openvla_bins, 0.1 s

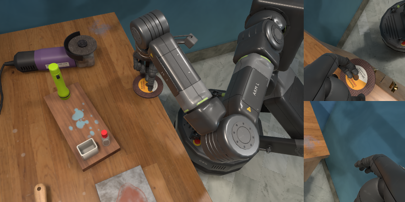R 58 -460 807, -7 55 83, -88 -42 21, 96, tips 15 -12 123, 21 106 124, 4 106 125, -13 107 122, -28 104 102. L -5 -57 742, -8 83 55, 1 55 -84, 42, tips 16 -21 124, 23 -77 125, 6 -78 125, -10 -40 64, -21 -39 57. Camera 628, 7 -55 -83

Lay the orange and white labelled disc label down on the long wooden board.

128 128 128 128 128 128 255 128 128 128 128 128 128 128 128 128 128 128 128 128 128 128 133 121 132 120 133 136 110 128 131 128 129 127 128 128 127 129 128 128 130 128 128 129
